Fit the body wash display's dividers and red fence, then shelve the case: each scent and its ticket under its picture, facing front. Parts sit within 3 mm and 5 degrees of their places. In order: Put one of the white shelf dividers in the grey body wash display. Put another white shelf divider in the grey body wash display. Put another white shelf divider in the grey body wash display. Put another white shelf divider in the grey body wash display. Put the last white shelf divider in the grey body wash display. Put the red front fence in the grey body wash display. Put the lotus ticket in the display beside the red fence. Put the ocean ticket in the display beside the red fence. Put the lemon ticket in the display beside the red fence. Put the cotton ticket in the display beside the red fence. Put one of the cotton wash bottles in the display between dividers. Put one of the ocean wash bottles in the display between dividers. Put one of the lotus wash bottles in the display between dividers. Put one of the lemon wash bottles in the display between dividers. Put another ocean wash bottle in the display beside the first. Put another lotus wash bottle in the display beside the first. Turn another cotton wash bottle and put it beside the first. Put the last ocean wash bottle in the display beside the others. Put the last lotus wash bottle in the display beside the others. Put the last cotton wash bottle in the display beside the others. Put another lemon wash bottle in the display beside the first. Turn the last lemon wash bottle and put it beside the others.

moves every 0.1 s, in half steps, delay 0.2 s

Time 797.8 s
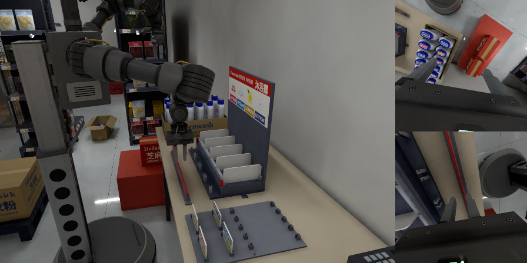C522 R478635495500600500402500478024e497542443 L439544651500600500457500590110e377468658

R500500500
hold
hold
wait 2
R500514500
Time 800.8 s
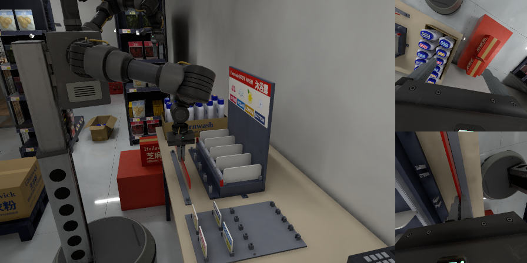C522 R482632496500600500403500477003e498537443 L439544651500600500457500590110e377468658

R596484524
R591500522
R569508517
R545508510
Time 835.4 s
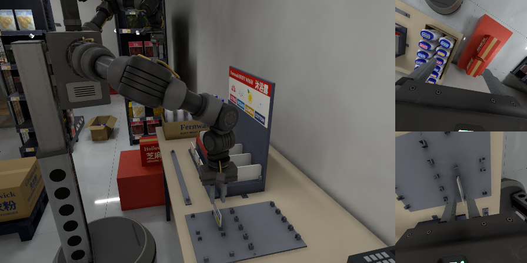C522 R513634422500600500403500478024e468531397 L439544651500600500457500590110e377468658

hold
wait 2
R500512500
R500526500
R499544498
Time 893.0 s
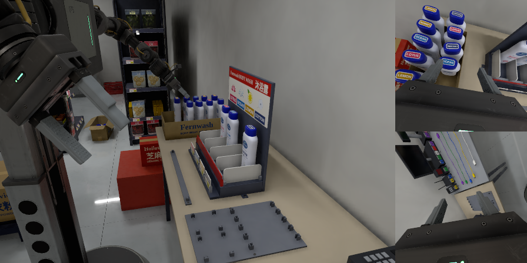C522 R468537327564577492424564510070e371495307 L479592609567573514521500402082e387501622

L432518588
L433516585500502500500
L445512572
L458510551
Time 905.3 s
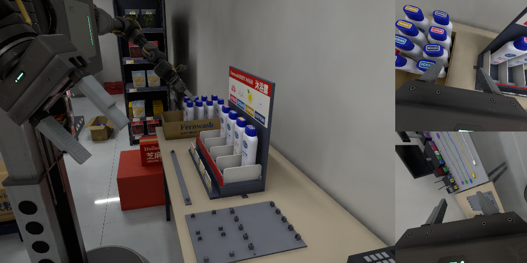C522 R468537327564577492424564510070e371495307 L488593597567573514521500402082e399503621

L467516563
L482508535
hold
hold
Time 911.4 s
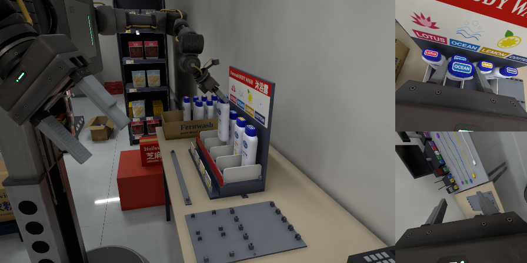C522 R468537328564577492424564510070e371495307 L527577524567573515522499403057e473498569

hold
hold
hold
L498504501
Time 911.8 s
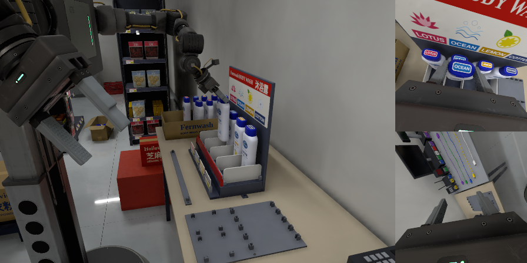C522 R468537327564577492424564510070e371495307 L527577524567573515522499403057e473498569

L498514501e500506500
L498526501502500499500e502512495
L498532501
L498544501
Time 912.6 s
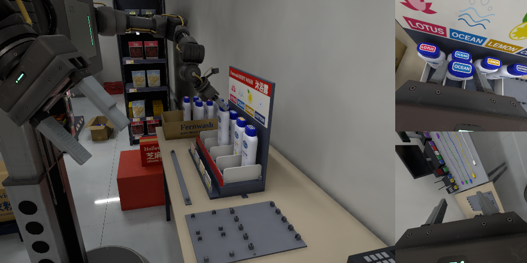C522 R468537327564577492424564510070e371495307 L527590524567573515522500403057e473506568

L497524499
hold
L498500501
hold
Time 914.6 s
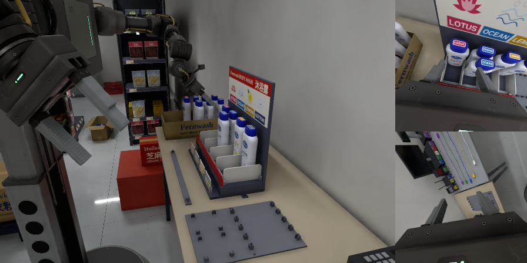C522 R468537328564577492424564510070e371495307 L511584548567573516523500403072e456503593

L456506606
L456508606
L456512606
L456516606500500500510
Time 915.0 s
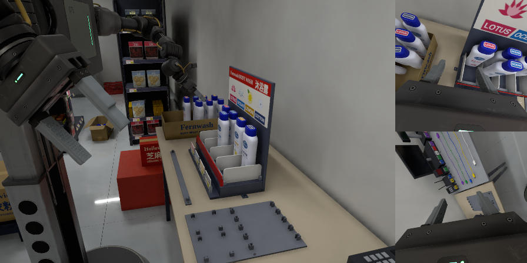C522 R468537327564577492424564510070e371495307 L501586572566573516524500403072e430503612

L455518607
L456516606e402490524
L456516604
L458516603500498500500
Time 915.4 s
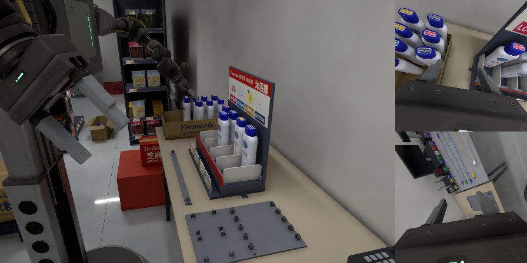C522 R468537328564577492424564510070e371495307 L493589591566573516524500403082e407503620

L455520607500498500500
L455520609
L455520609
L457518601500498500500
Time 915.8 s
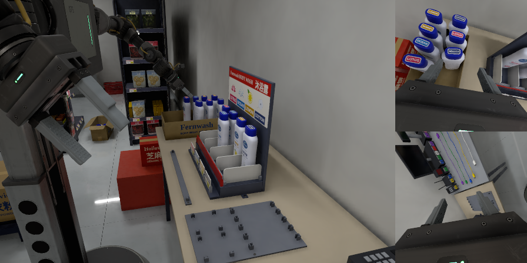C522 R468537327564577492424564510070e371495307 L484593613566573517525500403082e393501622

L459518601
L463514586
L474510564
L484506536
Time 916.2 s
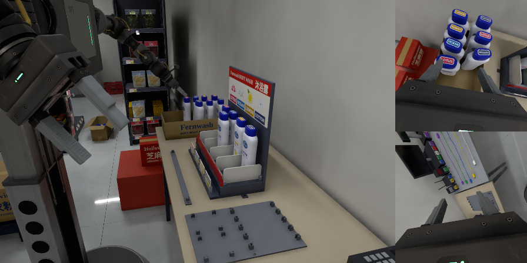C522 R468537327564577492424564510070e371495307 L476596633566573517526499403082e386500622

L495502515
hold
hold
L499500498
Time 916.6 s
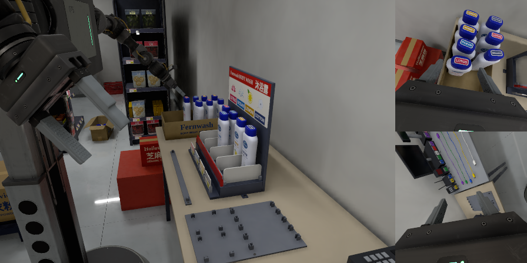C522 R468537327564577492424564510070e371495307 L474597638566573517526500403082e385500622

hold
hold
hold
L504510500500498500500
L512522502
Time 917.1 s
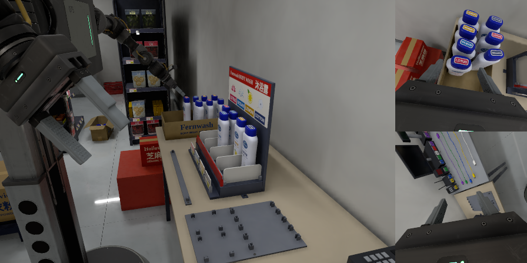C522 R468537327564577492424564510070e371495307 L474597638566573517526500403082e385500622

L523538504
L529544508
L527540508
L520528507
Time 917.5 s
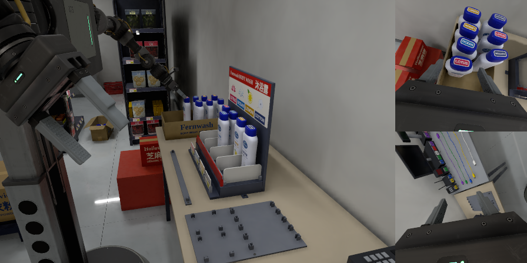C522 R468537327564577492424564510070e371495307 L478604638566573518526500404082e393504622

L510514503
hold
hold
L500500500500500500469
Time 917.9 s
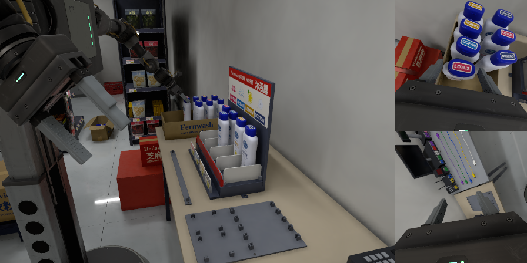C522 R468537327564577492424564510070e371495307 L481608639566573518527500404082e397506621

hold
hold
hold
hold
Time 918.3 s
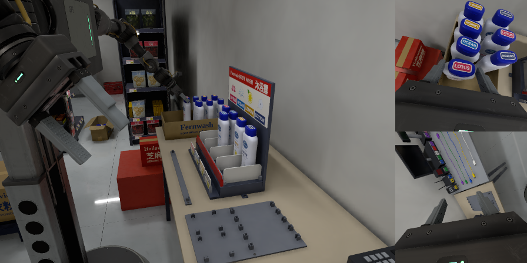C522 R468537327564577492424564510070e371495307 L481608639566573518526500404058e397506621

hold
hold
L500498500500498500490
hold
L500498500500500500500
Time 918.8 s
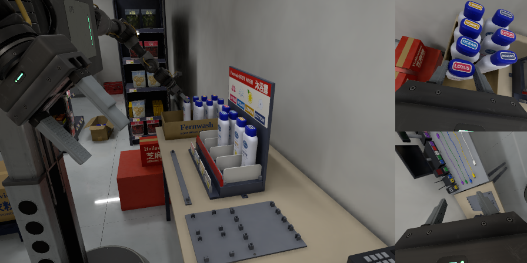C522 R468537327564577492424564510070e371495307 L481608639566573518527500404057e397506621

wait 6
L498498501
hold
hold
L497482499
L497462499
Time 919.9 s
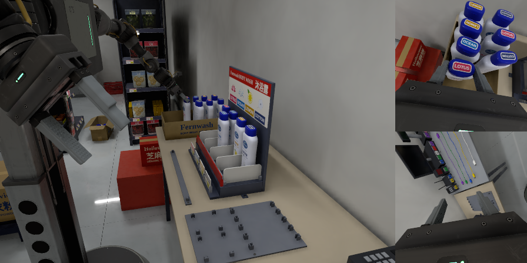C522 R468537327564577492424564510070e371495307 L481608639566573518527499404057e397506621

L497428499
L495400493
L496382484
L501382471501502497500
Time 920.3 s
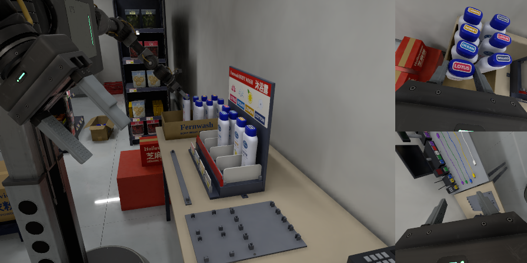C522 R468537328564577491424564510070e371495307 L480599639565574518527500404057e389501622

L512402444
L525426417499504496500
L533456394
L536480386499504498500
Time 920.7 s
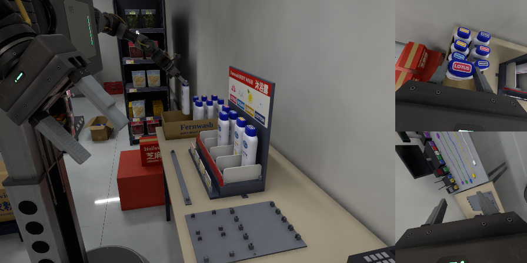C522 R468537328564577492424564510070e371495307 L480578631565574518526500404057e380497622

L537494382500506500500
L538498381
L542500384499504498500
L547498386e600508490
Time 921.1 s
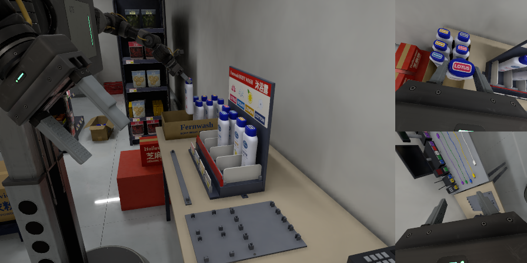C522 R468537328564577492424564510070e371495307 L487574609566573516523500403057e390498622

L554500392e613504487
L561496396e626502475
L561500396e632502464
L563498395
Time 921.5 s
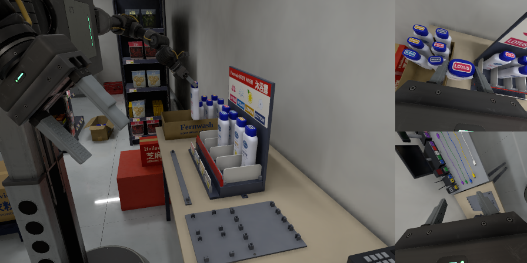C522 R468537328564577492424564510070e371495307 L497574587567573515522500403057e412500619

L562498397
L564498397
L561500400
L558502408
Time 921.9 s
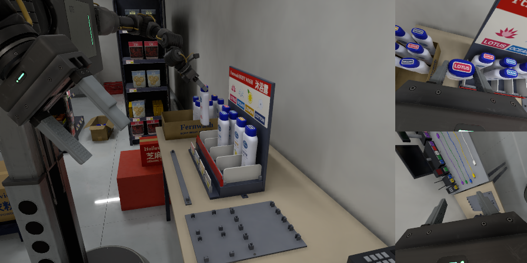C522 R468537328564577491424564510070e371495307 L510575566567573515522500402057e439500607

L541504432e574498438
L525504455
L510500481
L500498496500502500500
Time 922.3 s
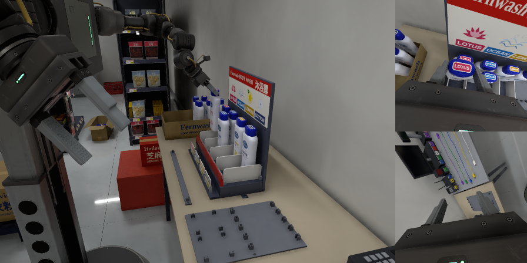C522 R468537327564577492424564510070e371495307 L521576549567573515522500403057e456500594

hold
hold
L499496498
hold
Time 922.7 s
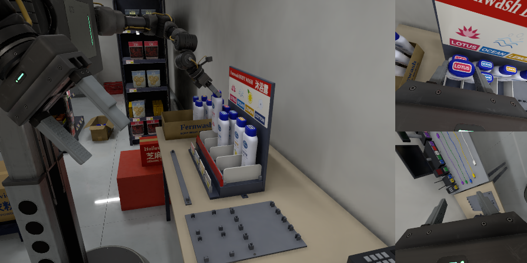C522 R468537328564577492424564510070e371495307 L521576548567573514521500402057e456501593

hold
hold
L498498501
hold
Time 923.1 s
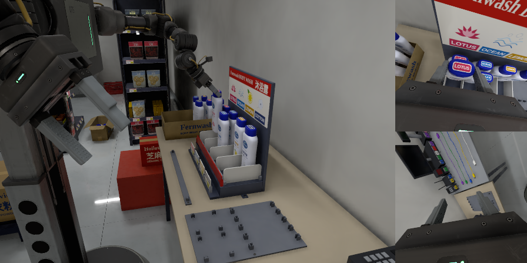C522 R468537327564577492424564510070e371495307 L521576547567573514521500402057e456500593

hold
hold
L500506500
L500516500
L500526500
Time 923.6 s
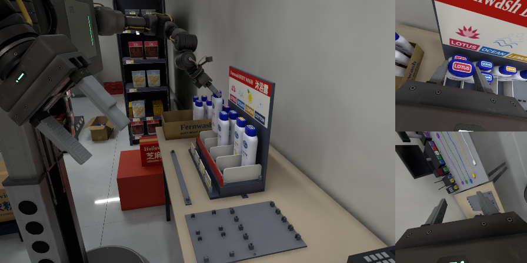C522 R468537327564577492424564510070e371495307 L522576548567573514521500402057e456501593

L500530500
L497542499
L497554499
L498558501
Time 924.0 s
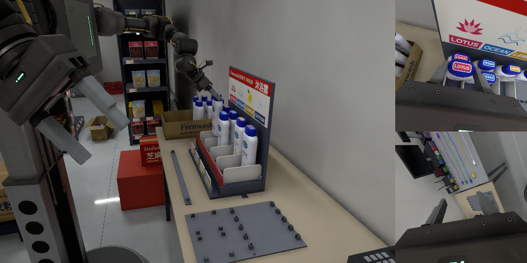C522 R468537328564577492424564510070e371495307 L522582548567573514522500402057e455506593

L498552501
L497538499
L497524499
Le502502495
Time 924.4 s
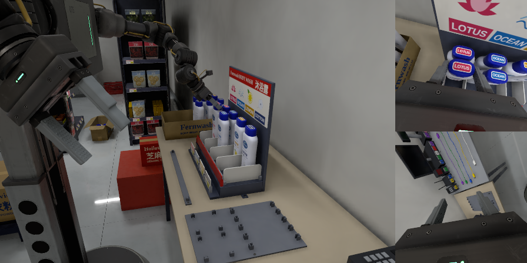C522 R468537327564577492424564510070e371495307 L522594548567573515522500402057e454513593

L497500499
hold
hold
hold
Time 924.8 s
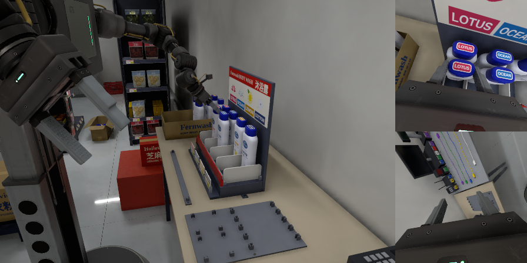C522 R468537327564577492424564510070e371495307 L522596548567573515522500402057e455513593

L500502500500500500515
hold
hold
L498500501
hold
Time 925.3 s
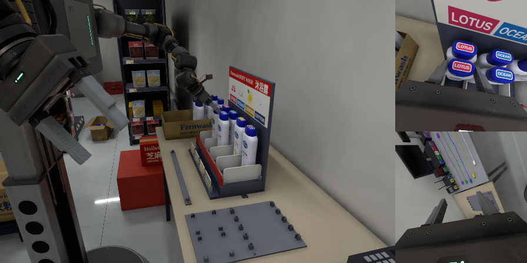C522 R468537327564577492424564510070e371495307 L522596547567573515522500402072e455513592

hold
L496492500
L488478498
L473456496498498501500
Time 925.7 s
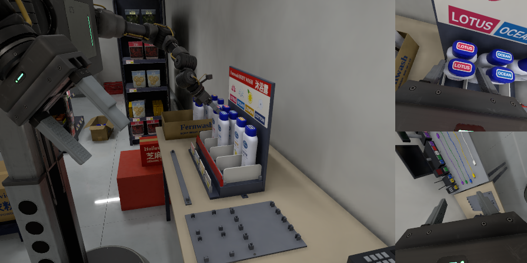C522 R468537327564577492424564510070e371495307 L521596548567573515521500402072e454513593

L452434498496494501500
L430434513491484504500e496456512
L410456534481470507500e487458520
L412480550475458512500
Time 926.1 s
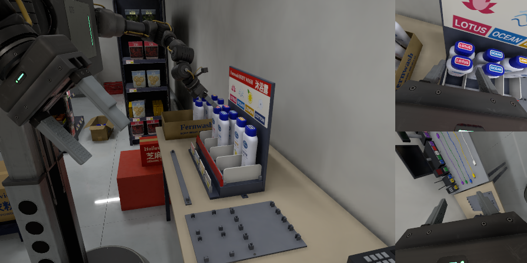C522 R468537327564577492424564510070e371495307 L512585548565574515526497403072e453507595

L426494558469448515500e477462524
L447500556470444516500e483458517
L461504552470442516500e479468522
L473504545470442516500e475480523
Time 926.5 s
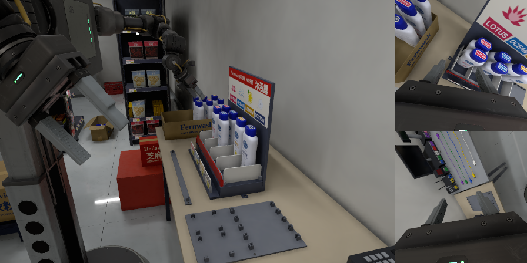C522 R468537328564577492424564510070e371495307 L497582559551584519560481422072e449500600

L479506543469442515500e470486523
L483504543471442514500
L486504545471440514500
L487506544474440515500
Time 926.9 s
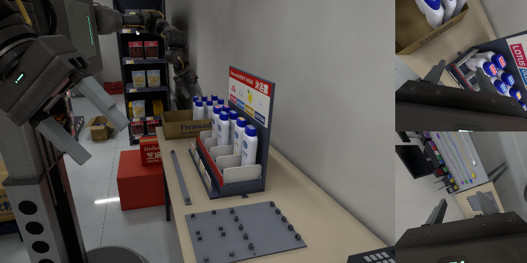C522 R468537327564577492424564510070e371494307 L493583567536591518585476452072e443496605

L490504545475440512500
L489504543478440511500
L488506546480438510500
L487506548483438511500e487494510
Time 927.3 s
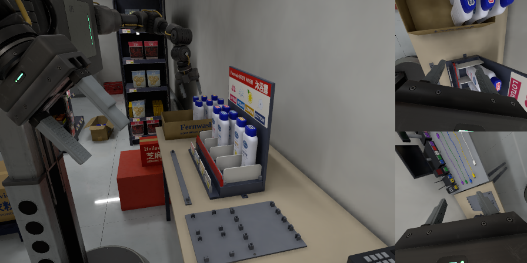C522 R468537327564577492424564510070e371494307 L491584576521597513598480496072e438496608

L488506550487436510500e492486507
L489506552489436511500e494484502
L489506552491436510500
L489508552495436509500
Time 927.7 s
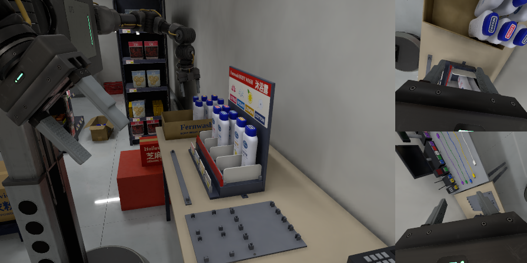C522 R468537327564577492424564510070e371495307 L488586586508599509591489541072e436494609

L487508555497434510500e502496499
L487508555498434512500e510490494
L489508554500436511500e513490495
L487510555500436511500e512494493
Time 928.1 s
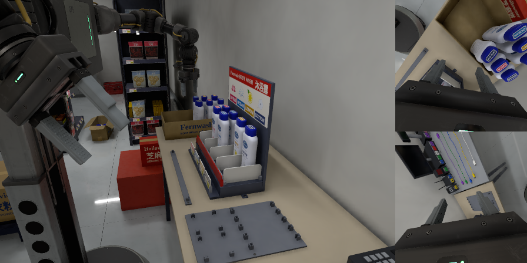C522 R468537327564577492424564510070e371495307 L486587597497600507563496577072e436493609

L487508555499436509500e507502497
L485508554499436509500e507508495
L480510553500434511500
L476514553498434512500
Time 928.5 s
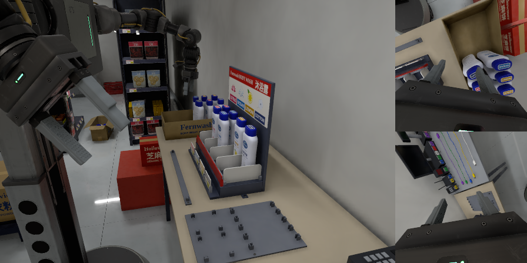C522 R468537327564577492424564510070e371495307 L483589608488599503523500597072e438494608

L473516552498436512500e515512494
L467518552498438512500
L462518550500438511500
L459520542498446512500
